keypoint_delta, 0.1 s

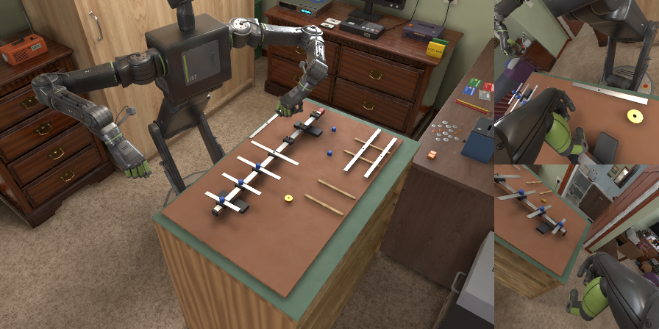R -377 913 898, 0 100 0, 79 0 -61, 15, tips 18 26 107, 17 68 107, 6 43 74, -10 40 66, -21 39 60. L 150 976 1283, 7 100 1, 96 -7 26, 21, tips 16 -22 107, 17 -72 108, 6 -44 74, -10 -40 66, -22 -39 60. Base. Camera 1926, -2 70 72, 100 3 0

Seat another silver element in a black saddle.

R500500500497500503504500498t500500501i500500500m500500500r500500499l501500500 L477513514501500485489499505t500500500i500500500m500500500r500500500l500500500 B500500500
